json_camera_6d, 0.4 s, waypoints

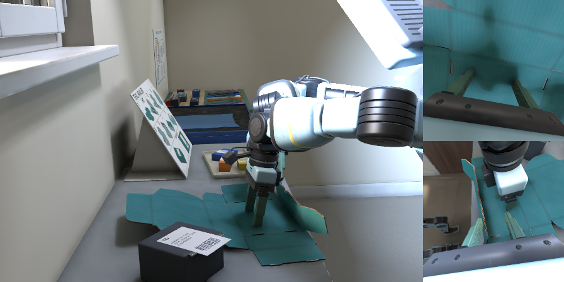R 146 84 1272, -4 86 -50, -99 -11 -10, 48. L 99 171 1187, -15 97 20, -12 -22 97, 85. Base. Camera 1282, -4 -97 -23
{"right": {"position": [0.146, 0.084, 1.272], "rotation": [0.146, -0.492, -0.858, -0.988, -0.112, -0.104], "gripper": 0.048}, "left": {"position": [0.099, 0.171, 1.187], "rotation": [-0.982, -0.117, -0.147, -0.118, -0.223, 0.968], "gripper": 0.085}, "base": [0.000, 0.000, 0.000]}

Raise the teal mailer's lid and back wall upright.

{"right": {"position": [0.116, 0.060, 1.296], "rotation": [-0.131, -0.587, -0.799, -0.991, 0.056, 0.122], "gripper": 0.075}, "left": {"position": [0.101, 0.183, 1.189], "rotation": [-0.986, -0.108, -0.127, -0.103, -0.202, 0.974], "gripper": 0.085}, "base": [0.000, 0.000, 0.000]}
